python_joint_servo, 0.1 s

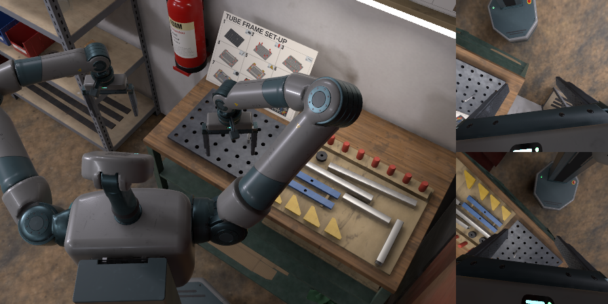R joints -13 144 26 141 -49 55 -124, 360 -254 274, 0 0 -100, 0 100 0, 128. L joints 113 33 -101 107 -72 86 -108, 559 137 237, 0 0 -100, 0 100 0, 128. Torso joints 714. Base. Camera -491 -259 1510, 57 1 -82, -2 -100 -2
right.servo_j([-0.221, 2.509, 0.456, 2.455, -0.848, 0.960, -2.159])
right.gripper.move(0.128)
left.servo_j([1.966, 0.579, -1.762, 1.870, -1.248, 1.506, -1.893])
left.gripper.move(0.128)
torso.move(0.714)
base.move(0.000, 0.000, 0.000)

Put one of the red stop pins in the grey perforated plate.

right.servo_j([-0.211, 2.479, 0.442, 2.453, -0.862, 0.984, -2.160])
right.gripper.move(0.088)
left.servo_j([1.968, 0.588, -1.762, 1.877, -1.248, 1.507, -1.894])
